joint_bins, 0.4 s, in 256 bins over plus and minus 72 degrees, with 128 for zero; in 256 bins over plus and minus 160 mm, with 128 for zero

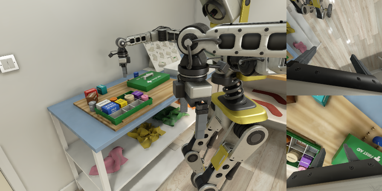R joints 99 61 -102 77 -85 86 21, 492 -414 142, 0 0 -100, -9 -100 0, 58. L joints 3 109 11 126 113 -90 37, 305 343 247, 0 0 -100, 0 100 0, 110. Torso joints 414. Base. Camera 447 716 519, -5 -90 -44, -99 10 -9

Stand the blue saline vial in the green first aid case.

127 144 131 114 125 131 98 135 128 128 128 128 128 128 128 255 128 128 128 128
